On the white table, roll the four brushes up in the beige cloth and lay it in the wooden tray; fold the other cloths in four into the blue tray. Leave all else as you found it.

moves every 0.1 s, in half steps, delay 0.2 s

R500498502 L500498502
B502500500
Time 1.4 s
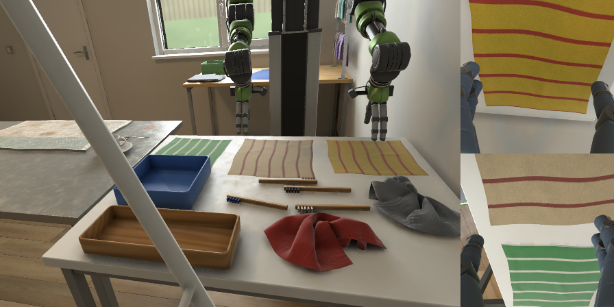C525 R508588500500600500481500402126t500425646i512574647m488574647e512501564 L609588468500600500519500598126t500575645i512426647m488426647e617494527

L500498502 B507500500
B514500500
B522500500
B529500499
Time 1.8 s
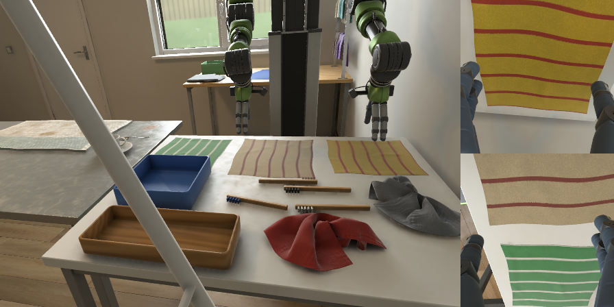C525 R508588498500600500481500402126t500425646i512574647m488574647e512501561 L608588466500600500519500598126t500575645i512426647m488426647e616493524

B535500499
B541500499
B546500500
B549500500
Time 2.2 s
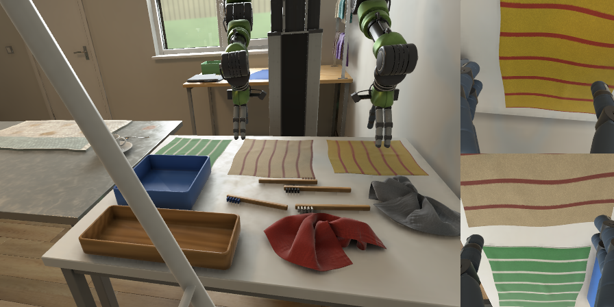C525 R505588483500600500481500402126t500425646i512574647m488574647e509501546 L605588451500600500519500598126t500575645i512426647m488426647e613493510

B552500499
B554500499
B556500499
B556500499
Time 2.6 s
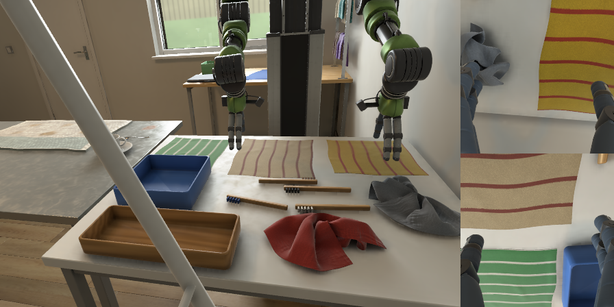C525 R501588463500600500481500402126t500425646i512574647m488574647e505501526 L601588430500600500519500598126t500575645i512426647m488426647e609493489

B556500499
B554500500
B551500500
B547500499
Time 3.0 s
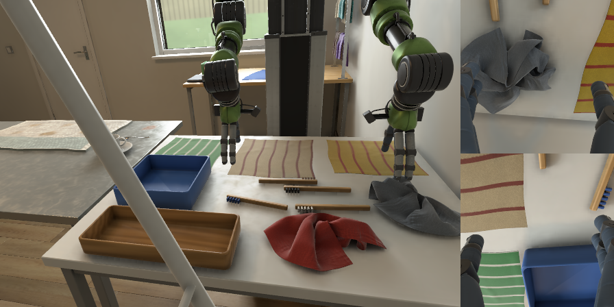C525 R496588439500600500481500402126t500425646i512574647m488574647e500501503 L596588406500600500519500598126t500575645i512426647m488426647e604494466

B542500499
B537500499
B531500500
B525500500
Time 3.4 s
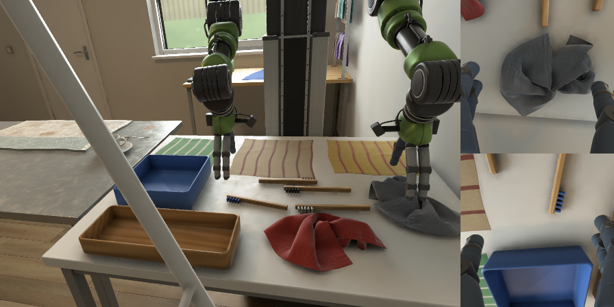C525 R492588422500600500481500402126t500425646i512574647m488574647e497501486 L592588388500600500519500598126t500575645i512426647m488426647e601494448

B518500500
B511500500
hold
hold
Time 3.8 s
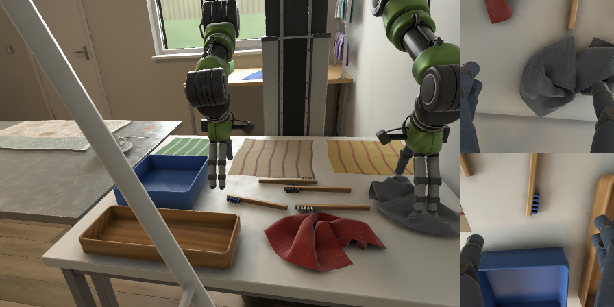C525 R491588413500600500481500402126t500425646i512574647m488574647e495501477 L591588380500600500519500598126t500575645i512426647m488426647e599494440

hold
hold
hold
hold
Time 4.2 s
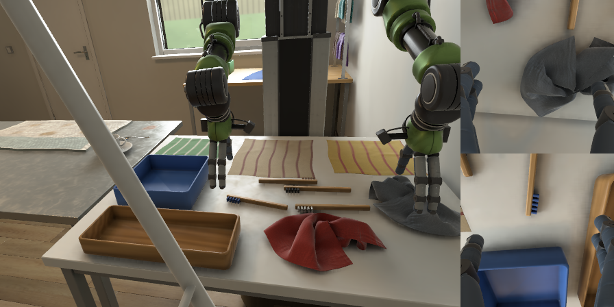C525 R491588414500600500481500402126t500425646i512574647m488574647e495501477 L591588381500600500519500598126t500575645i512426647m488426647e599494440

hold
hold
hold
hold
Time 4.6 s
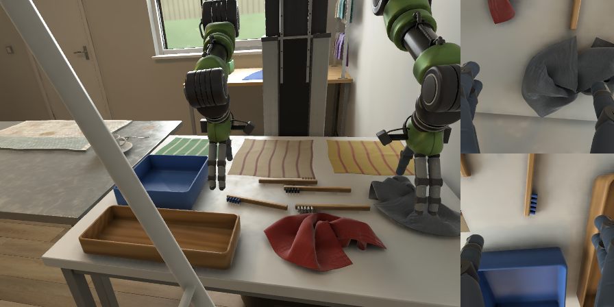C525 R491588413500600500481500402126t500425646i512574647m488574647e495501477 L591588380500600500519500598126t500575645i512426647m488426647e599494440

R500504502e499504494 L500504502e499502494
R500520500e499520494 L500520500e499518492
R500538500e499536494 L500536500e499534494
R500546502e500546496 L500546502e500546496
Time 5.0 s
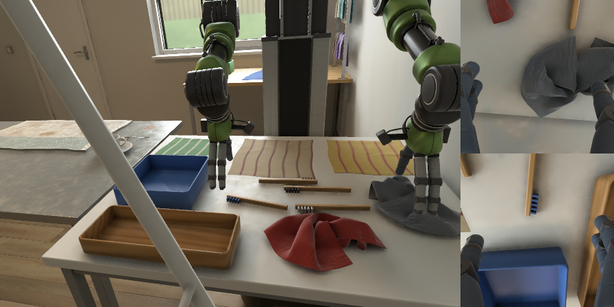C525 R491589414500600500481500402126t500425646i512574647m488574647e495502477 L591589380500600500519500598126t500575645i512426647m488426647e599494439

R500542502e500544498 L500540502e500542498
R500526502e500528498 L500526504e500528498
hold
hold
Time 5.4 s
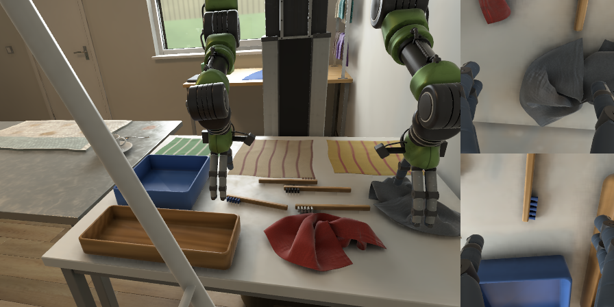C525 R491596413500600500481500402126t500425646i512574647m488574647e495510477 L591596380500600500519500598126t500575645i512426647m488426647e599502440

hold
hold
R504500500t500502500i500498500m500498500
R510498501500502500500t500511500i500489500m500489500
R514498501500504500500t500512500i500488500m500488500
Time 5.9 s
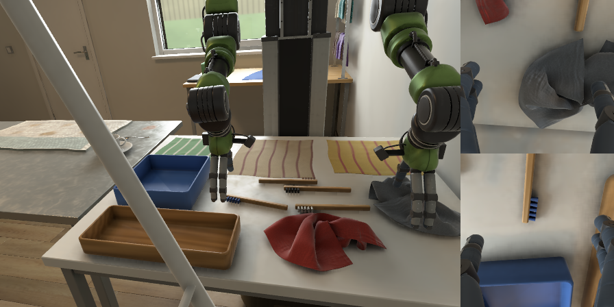C525 R491597413500600500481500402126t500425646i512574647m488574647e495510477 L591597380500600500519500598126t500575645i512426647m488426647e599502440

R518498502t500511499i500489499m500489499
R518500500500504500500t500510499i500490499m500490499
R520500498500504500500t500511500i500489500m500489500
R520500498500506500500t500512500i500488500m500488500
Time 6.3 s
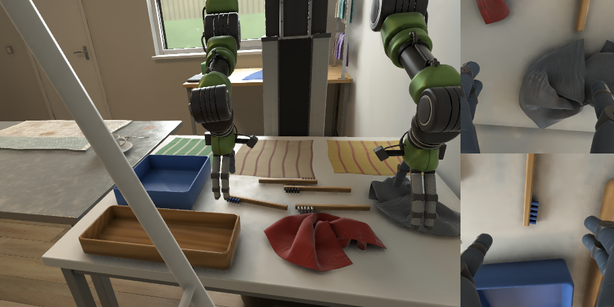C525 R493597413500600500479500402104t500439646i512560647m488560647e496510477 L591597380500600500519500598126t500575645i512426647m488426647e599502440

R522500498500506500500t500512500i500488500m500488500
R522502500500506500500t500512500i500488500m500488500
R522502498500506500500t500512500i500488500m500488500
R522502500500506500500t500512500i500488500m500488500
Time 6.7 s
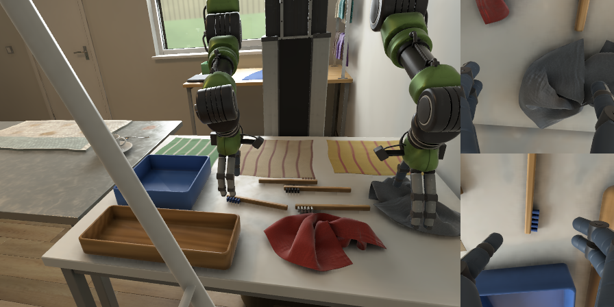C525 R497597412500600500476500403075t500453645i512545646m488545646e497510476 L591597380500600500519500598126t500575645i512426647m488426647e599502440

R522502498498508500500t500512500i500488500m500488500
R522502498498508500500t500512500i500488500m500488500
R520502498498508500500t500505500i500496500m500496500
R520504498500506498500t500507498i500494499m500494499
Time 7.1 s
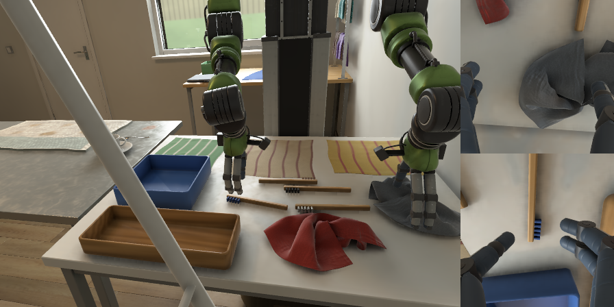C525 R500598412500600500472500404047t500468646i512531647m488531647e497510476 L591597380500600500519500598126t500575645i512426647m488426647e599502440

R518504500500506498500t500503500i500497500m500497500
R518504500500506500500t500504500i500495500m500495500
R516504499500508500500t500503500i500497500m500497500
R514506499500508500500t500514496i500489497m500489497
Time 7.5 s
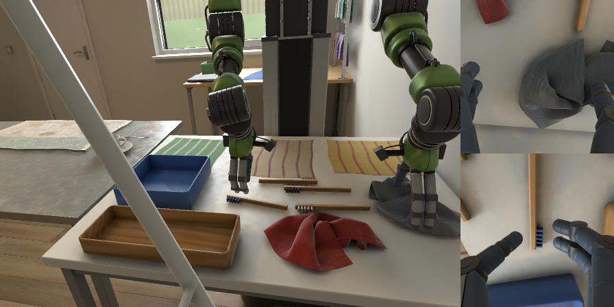C525 R504598411500600500468500405033t500475645i512525646m488525646e498509475 L591597380500600500519500598126t500575645i512426647m488426647e599502440

R512506499500508500500t500504499i500497499m500497499
R512506499500506500500t500509497i500492498m500492498
R512506499498506500500t500493503i500504502m500504502
R510506501498506500500
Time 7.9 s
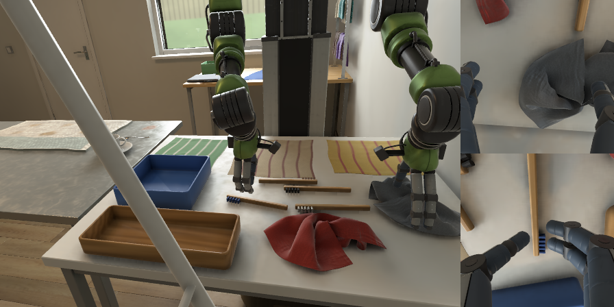C525 R506599411500600500464500407018t500483643i512518645m488518645e499509474 L591597380500600500519500598126t500575645i512426647m488426647e599502440

R508506501500506500500
R506508503500506500500
R506508501t500499500
R506510503
